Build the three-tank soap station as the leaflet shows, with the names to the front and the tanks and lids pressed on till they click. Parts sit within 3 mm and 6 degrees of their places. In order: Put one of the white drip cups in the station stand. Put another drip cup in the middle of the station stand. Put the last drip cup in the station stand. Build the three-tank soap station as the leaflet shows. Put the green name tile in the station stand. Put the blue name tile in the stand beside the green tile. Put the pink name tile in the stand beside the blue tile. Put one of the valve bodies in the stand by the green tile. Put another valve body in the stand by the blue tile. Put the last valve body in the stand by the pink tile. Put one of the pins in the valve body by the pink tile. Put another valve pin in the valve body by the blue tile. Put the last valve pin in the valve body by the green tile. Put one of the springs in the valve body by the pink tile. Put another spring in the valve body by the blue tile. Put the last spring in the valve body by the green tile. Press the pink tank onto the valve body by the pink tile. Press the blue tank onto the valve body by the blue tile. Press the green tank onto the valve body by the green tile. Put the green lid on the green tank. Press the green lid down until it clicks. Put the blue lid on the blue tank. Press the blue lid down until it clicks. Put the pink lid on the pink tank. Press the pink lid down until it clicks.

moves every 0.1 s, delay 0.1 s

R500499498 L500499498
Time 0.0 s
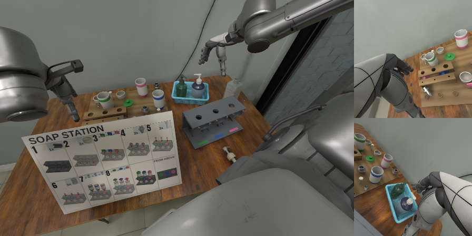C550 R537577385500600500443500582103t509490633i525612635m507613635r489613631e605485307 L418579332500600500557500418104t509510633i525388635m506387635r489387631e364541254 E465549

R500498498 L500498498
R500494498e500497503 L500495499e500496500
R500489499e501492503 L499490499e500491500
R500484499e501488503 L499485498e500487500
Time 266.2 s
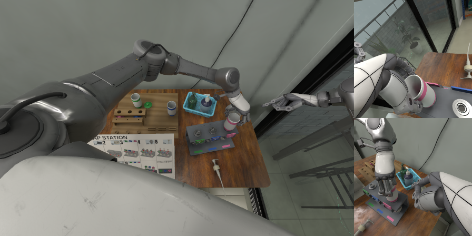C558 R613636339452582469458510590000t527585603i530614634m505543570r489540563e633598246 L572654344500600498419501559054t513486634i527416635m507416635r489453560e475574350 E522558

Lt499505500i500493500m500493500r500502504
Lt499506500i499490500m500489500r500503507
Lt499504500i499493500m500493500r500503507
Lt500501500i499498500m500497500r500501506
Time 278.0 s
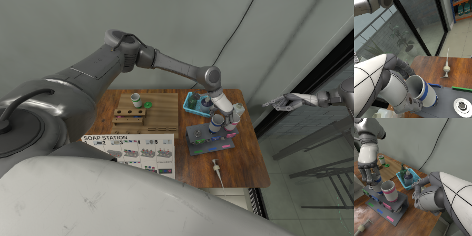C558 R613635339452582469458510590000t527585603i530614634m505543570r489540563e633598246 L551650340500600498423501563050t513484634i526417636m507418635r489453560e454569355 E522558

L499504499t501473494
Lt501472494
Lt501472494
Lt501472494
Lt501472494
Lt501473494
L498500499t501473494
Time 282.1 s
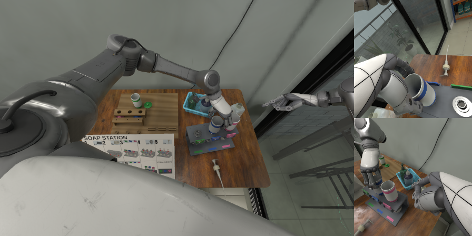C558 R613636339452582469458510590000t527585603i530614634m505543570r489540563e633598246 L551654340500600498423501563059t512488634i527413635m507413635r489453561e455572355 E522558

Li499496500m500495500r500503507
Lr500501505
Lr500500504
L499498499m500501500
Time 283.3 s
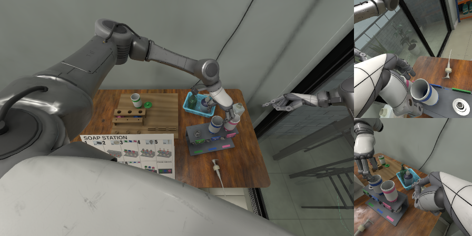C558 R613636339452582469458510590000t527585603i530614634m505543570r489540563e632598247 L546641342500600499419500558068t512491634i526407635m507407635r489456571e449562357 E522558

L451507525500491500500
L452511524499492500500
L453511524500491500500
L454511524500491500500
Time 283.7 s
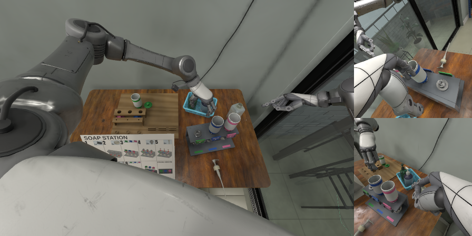C558 R614635338452582469458510590000t527585603i530614634m505543570r489540563e633598246 L527644353500600499412501547068t512491634i526407635m507407635r489456571e431561355 E522558

L454512523500491501500
L453513524500491501500
L453512524500491500500
L453512523500491500500
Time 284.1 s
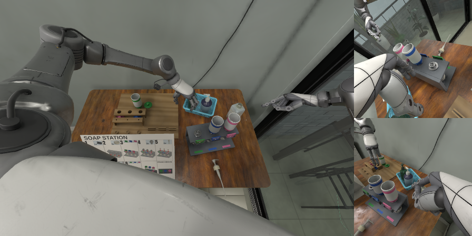C558 R613635339452582469458510590000t527585603i530614634m505543570r489540563e633598246 L507649364500600499406501534068t512491634i526407635m507407635r489456571e414563350 E522558

L453512523501491500500
L454512524501491500500
L454512524500491501500
L454512523500491501500
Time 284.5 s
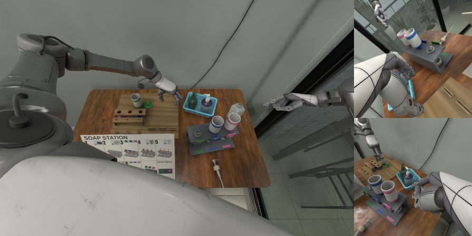C558 R614635339452582469458510590000t527585603i530614634m505543570r489540563e633598246 L488655374501600499402501521068t512491634i526407635m507407635r489456571e401565343 E522558

L454511524501491500500
L454512524501491500500
L454512524501491501500
L454512523501491501500
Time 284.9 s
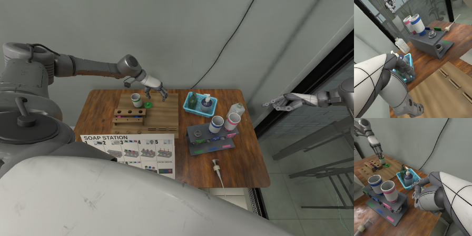C558 R614635339452582469458510590000t527585603i530614634m505543570r489540563e633598246 L468660385501600499400501508068t512491634i526407635m507407635r489456571e393567337 E522558

L454511523501491500500
L455511523501492500500
L456512523501492501500
L457513522500492501500
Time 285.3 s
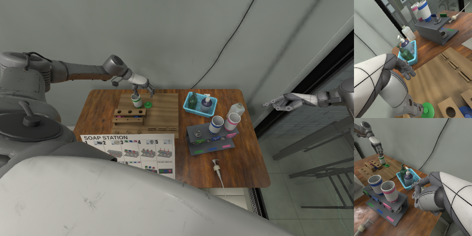C558 R614635339452582469458510590000t527585603i530614634m505543570r489540563e634598247 L449665396501600499400501496068t512491634i526407635m507407635r489456571e389571333 E522558

L459514521500493501500
L468513516501493501500
L479512510501493501500
L489509505501494501500
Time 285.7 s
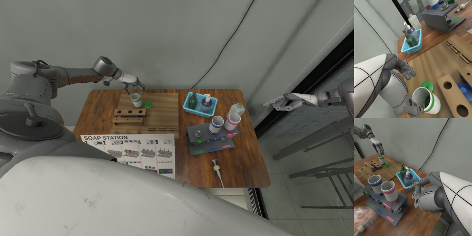C558 R614635339452582469458510590000t527585603i530614634m505543570r489540563e634598246 L433671404501600499401500485068t512491634i526407635m507407635r489456571e391578332 E522558

L496503501
hold
hold
hold
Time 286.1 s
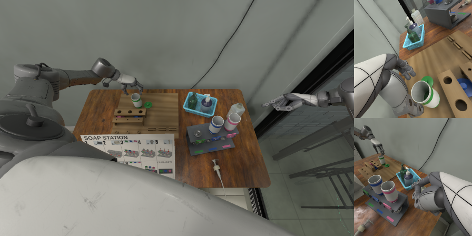C558 R614635339452582469458510590000t527585603i530614634m505543570r489540563e634598247 L431673405500600500402500481068t512491634i526407635m507407635r489456571e391580331 E522558

L501499499
hold
R501499498
hold
R501500497
hold
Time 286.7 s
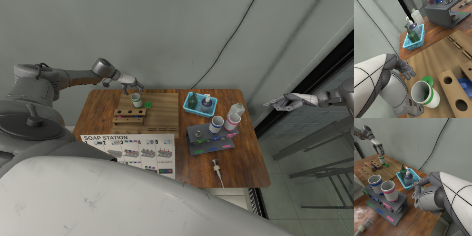C558 R614635338452582469458510590000t527585603i530614634m505543570r489540563e634598246 L431673405500600500402500481068t512491634i526407635m507407635r489456571e391580332 E522558

hold
L502508498
L503516498
L502519498
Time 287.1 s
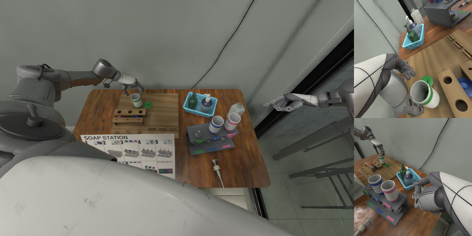C558 R614636338452582469458510590000t527585603i530614634m505543570r489540563e634598246 L432676405500600500402500481068t512491634i526407635m507407635r489456571e392581332 E522558

L501517499
R500499499 L500514498
L500509498
L500504498
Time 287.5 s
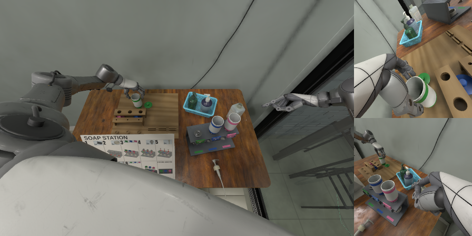C558 R614636338452582469458510590000t527585603i530614634m505543570r489540563e634598246 L432683405500600499402500481068t512491634i526407635m507407635r489456571e397587332 E522558

hold
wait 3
L501498499
L502498498
hold
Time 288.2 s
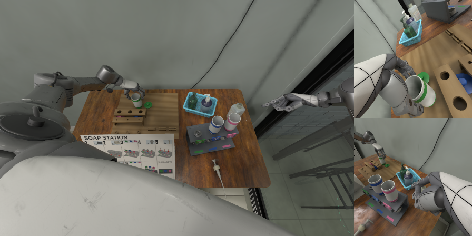C558 R614636338452582469458510590000t527585603i530614634m505543570r489540563e634598246 L432684405500600500402500481068t512491634i526407635m507407635r489456571e398588332 E522558

hold
hold
Lt501496500i500504500m500503500
Lt501493500i500508500m500507500
Lt502490500i500510500m500510500
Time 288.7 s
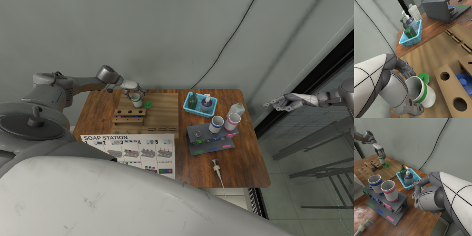C558 R614636338452582469458510590000t527585603i530614634m505543570r489540563e634598246 L432684405500600500402500481065t512490634i526409635m507408635r489456571e397588332 E522558

Lt502490500i500506500m500511500
Lt500491500i500504500m500504500r500500499
Lt502476496i499511499m499508498r500500497
Lt503462490i498518497m499515495
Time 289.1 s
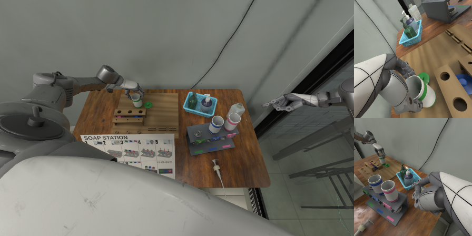C558 R614636338452582469458510590000t527585603i530614634m505543570r489540563e634598246 L432684405500600500402500481052t513484634i526415635m507415636r489456570e397588332 E522558

Lt504460488i498520496m499518494r500500497
L501493499500501500500t504459487i498524495m500521494r500500497
L501482498500502500500t504460487r500500497
L507472494500505500500t503461488i498523495r500499497
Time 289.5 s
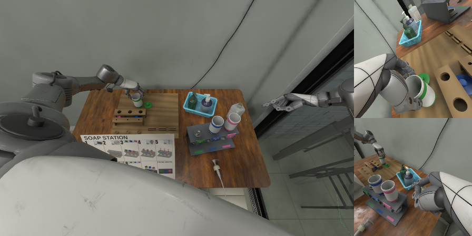C558 R614636338452582469458510590000t527585603i530614634m505543570r489540563e634598246 L432682405500600500402500482049t513481634i526416635m507416635r489456566e397588332 E522558

L518466485500509499500t503464490i497520496m500518495r500499497
L529468478500510499500t502469492i497517497m500516496r500499497
L537474473500509500500t502473494i497515498m499513497r500499497
L541481470499509500500t501476495i498514498m499512497
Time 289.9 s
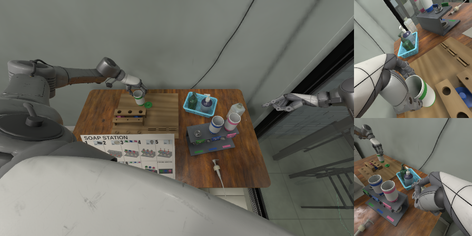C558 R614636338452582469458510590000t527585603i530614634m505543570r489540563e634598246 L441670399500600500400500494049t513482634i526416635m507416635r489455563e390577332 E522558

L543484469499509499500t501478495i499513498m500511497r500499498
L544485469499510499500t501479496i499513498r500499499
L543486468499510499500t501477495i499514498m500512497
L543486468500510499500t502471493i498516497m499514496
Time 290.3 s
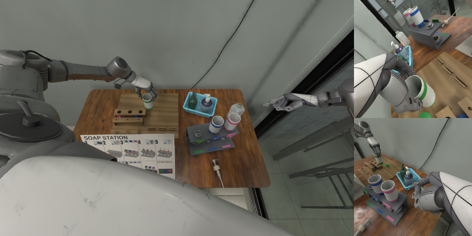C558 R614636338452582469458510590000t527585603i530614634m505543570r489540563e634598246 L459663386500600500400500508050t513482634i526416635m507416635r489454560e388570333 E522558

L543486468500510500500t502467492i498518497m499516496
L544486469499510500500t502466491
L544486468499509499500t502466491
L543486469499509499500t502466491
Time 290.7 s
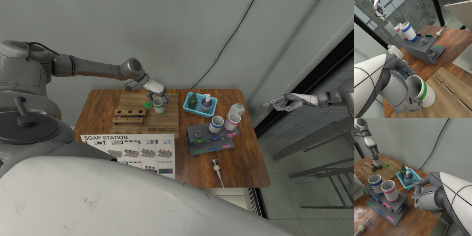C558 R614636338452582469458510590000t527585603i530614634m505543570r489540563e634598246 L477658373500600500402500522049t513482634i526416636m506416635r489453560e392566337 E522558

L543486469500510500500t502467492
L543486469500510500500t502468492m500515496
L543486469499509500500t502470492i497516497m500514496
L542486469499509500500t501471493
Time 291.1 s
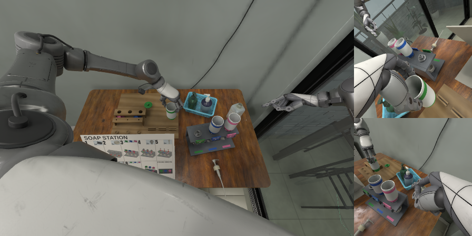C558 R614636338452582469458510590000t527585603i530614634m505543570r489540563e633598246 L495653360500600500406500535049t513482634i527416636m506416635r489453560e401563343 E522558

L542486468499510499500t501472494i498515498m500513497e535495518
L542486469500509499500t501473494e536494517
L541486470500508500500t501473494e537497515
L540487470500508500500t501473494i498515497m500512497
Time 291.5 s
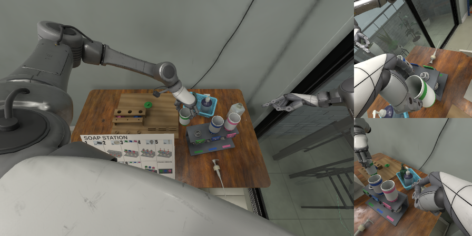C558 R614636338452582469458510590000t527585603i530614634m505543570r489540563e633598246 L513647347500600500412500547050t513482634i526416636m507416635r489453560e414560351 E522558

L539489470500508500500t501474494
L532494475500508499500t501474494i498514497
L522499483499508499500t501474494
L512502490499506499500t501472494i498515498m500513497
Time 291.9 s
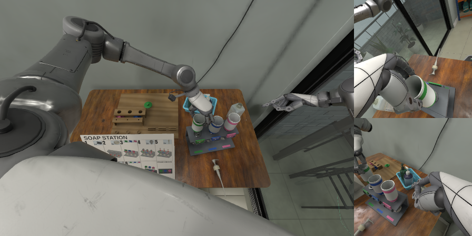C558 R614636338452582469458510590000t527585603i530614634m505543570r489540563e633598246 L528644336500600500418500557050t513482634i526416635m507416635r489453560e429560356 E522558

Lt501470493i498516497m500514496
Lt501469493i498517497
Lt501470493
Lt501470493
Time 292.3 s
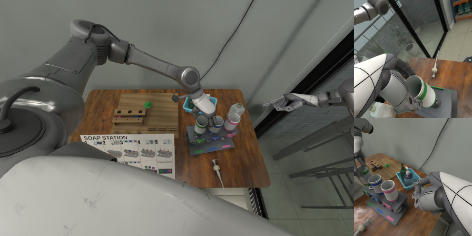C558 R614636338452582469458510590000t527585603i530614634m505543570r489540563e633598246 L530645335501600499420501560050t513482634i526416635m507416635r489453560e433562356 E522558

Lt501470493
Lt501470493i498516497
L498500500t501470493
Lt501470493
R498498499 Lt501470493
Lt501470493
